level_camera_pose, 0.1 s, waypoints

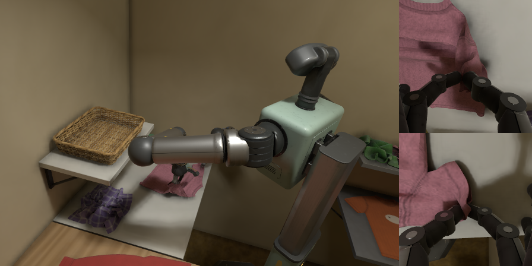R 149 1003 1243, -22 97 6, 21 -1 98, 0, tips 0 -11 144, 23 78 145, 0 5 148, -23 78 145. L 15 919 992, 0 98 21, -49 18 -85, 0, tips 0 6 145, 23 -89 140, 0 -12 146, -23 -78 145. Base. Camera 1833, 7 53 84, 99 -13 0
R537751561478597506521499598000t500500500i500500500m500500500r500500500 L504730498500598521451518415000t500500500i500500500m500500500r500500500 B500500500

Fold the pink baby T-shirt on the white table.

R537751561477597505521500598001t500527484m500457467r500501500 L507728504500598520457518412000t500472482m500542472
